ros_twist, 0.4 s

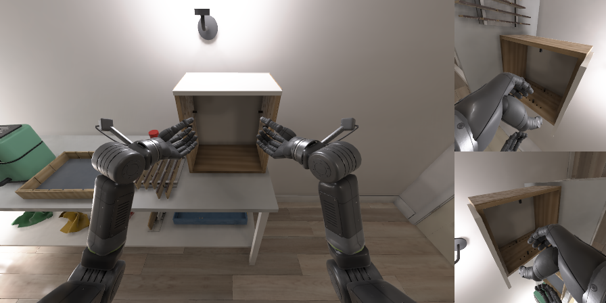R 526 -116 386, 69 68 25, 52 -22 -82, 53, tips 15 14 125, 21 83 125, 4 81 125, -12 81 122, -27 83 110. L 524 116 384, 68 -69 25, -52 -22 82, 54, tips 15 -11 124, 21 -79 126, 4 -80 125, -13 -81 122, -27 -83 110. Base. Head 0 38. Camera 79 0 640, 79 0 -62, 0 -100 0

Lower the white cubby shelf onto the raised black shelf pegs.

right_twist: {linear: {x: 0.101, y: 0.005, z: 0.078}, angular: {x: 0.68, y: 0.35, z: -0.12}}
right_gripper: {position: 0.052}
right_thumb: {thumb_x: 0.000, thumb_y: -0.022, thumb_z: 0.001}
right_index: {index_x: 0.000, index_y: 0.002, index_z: 0.000}
right_middle: {middle_x: 0.000, middle_y: 0.002, middle_z: -0.002}
right_ring: {ring_x: 0.000, ring_y: 0.000, ring_z: 0.000}
right_little: {little_x: 0.001, little_y: -0.001, little_z: 0.000}
left_twist: {linear: {x: 0.103, y: -0.011, z: 0.082}, angular: {x: -0.70, y: 0.37, z: 0.13}}
left_gripper: {position: 0.052}
left_thumb: {thumb_x: 0.000, thumb_y: -0.007, thumb_z: 0.000}
left_index: {index_x: 0.000, index_y: 0.000, index_z: 0.000}
left_middle: {middle_x: 0.000, middle_y: -0.001, middle_z: 0.000}
left_ring: {ring_x: 0.000, ring_y: 0.000, ring_z: 0.000}
left_little: {little_x: 0.000, little_y: 0.000, little_z: 0.000}
cmd_vel: {linear: {x: 0.000, y: 0.000}, angular: {z: 0.000}}
head: {pan: 0.00, tilt: 0.00}
